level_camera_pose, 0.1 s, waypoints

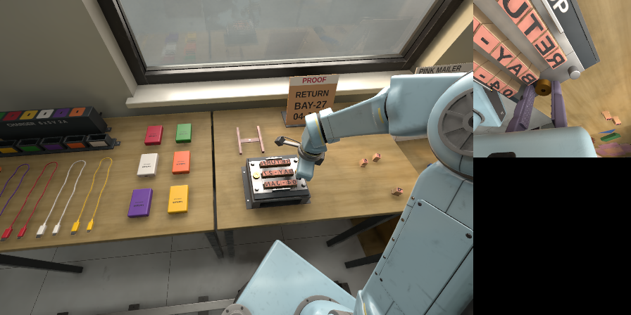R 212 544 334, 0 100 1, 32 -1 95, 27. Base. Camera 628, 0 82 57, 100 0 0
R553636334500600501532499595027 B500500500

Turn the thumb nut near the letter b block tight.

R551636334500600501481499598027
